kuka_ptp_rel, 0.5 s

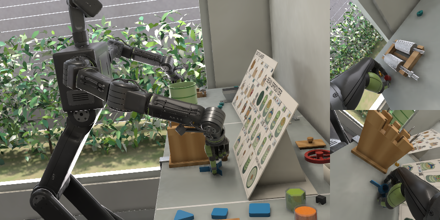R joints 77 53 -97 41 136 -81 -108, 506 -429 14, 0 1 -100, 5 100 1, 29, tips 15 16 124, 15 77 125, 6 43 74, -10 40 66, -21 39 60. L joints 74 92 -96 93 49 -60 88, 371 645 28, -1 0 -100, -36 -93 1, 5, tips 15 -33 124, 16 -62 125, 6 -44 72, -10 -40 64, -21 -39 58. Torso joints 445. Base. Camera 488 -1761 583, -9 96 -26, 99 6 -13

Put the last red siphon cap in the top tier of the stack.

R: PTP_REL {A1 -0.02, A2 -0.11, A3 0.00, A4 -0.18, A5 0.02, A6 -0.06, A7 -0.05}
R: GRIP(29.7)
R: SET_thumb({thumb_x -0.2, thumb_y -0.1, thumb_z 1.0})
L: PTP_REL {A1 3.50, A2 3.67, A3 7.36, A4 14.00, A5 1.32, A6 -11.22, A7 -4.02}
L: GRIP(0.0)
L: SET_thumb({thumb_x -0.1, thumb_y -1.4, thumb_z 0.4})
L: SET_index({index_x -0.1, index_y 2.3, index_z 0.4})
L: SET_middle({middle_x 0.1, middle_y -0.3, middle_z -5.4})
L: SET_ring({ring_x 0.3, ring_y 0.1, ring_z -4.4})
L: SET_little({little_x 0.5, little_y -0.5, little_z -4.0})
